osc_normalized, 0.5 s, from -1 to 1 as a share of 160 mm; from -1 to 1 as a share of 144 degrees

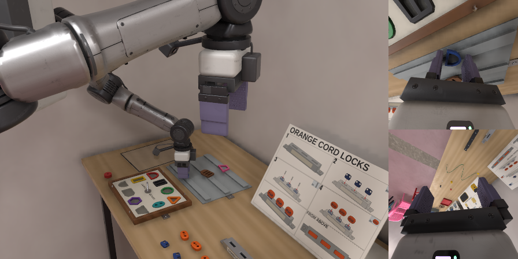R 599 -109 558, 0 0 -100, 0 100 0, 94. L 242 535 29, 0 0 -100, -27 96 0, 41. Base. Camera 757 -636 778, -34 85 -41, 93 36 -2

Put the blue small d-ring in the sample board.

[0.000, 0.000, 0.000, 0.000, 0.000, 0.000, -1.00, -0.004, 0.001, -0.008, 0.000, 0.000, 0.000, 0.40, 0.000, 0.000, 0.000]
